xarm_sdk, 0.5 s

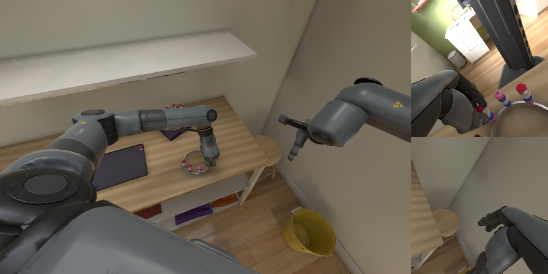R 520 -144 1074, 0 0 -100, 96 -28 0, 96, tips 17 -13 122, 29 106 123, 6 107 125, -18 107 121. L 468 154 864, 1 0 -100, 70 71 1, 7, tips 16 -35 124, 25 -59 125, 6 -58 125, -14 -43 56. Camera 120 27 1499, 58 23 -78, 36 -93 0
right.set_servo_cartesian([519.7, -144.3, 1073.5, -179.9, -0.1, 73.9])
right.set_gripper_position(850)
right.move_thumb(16.9, -12.7, 121.9)
right.move_index(29.1, 106.0, 123.5)
right.move_middle(5.6, 107.0, 124.6)
right.move_ring(-18.0, 106.8, 121.1)
left.set_servo_cartesian([467.8, 153.6, 863.5, 179.6, 0.1, 135.3])
left.set_gripper_position(60)
left.move_thumb(16.2, -35.2, 123.9)
left.move_index(24.6, -59.0, 124.6)
left.move_middle(5.6, -58.0, 124.6)
left.move_ring(-13.6, -43.0, 56.0)

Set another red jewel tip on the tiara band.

right.set_servo_cartesian([519.9, -144.4, 1073.5, -179.9, -0.1, 73.9])
left.set_servo_cartesian([466.9, 152.4, 860.8, 179.5, -0.1, 167.7])
left.set_gripper_position(189)
left.move_thumb(16.6, -27.0, 123.5)
left.move_index(25.8, -66.8, 124.6)
left.move_middle(5.6, -65.4, 124.7)
left.move_ring(-13.6, -42.1, 59.5)
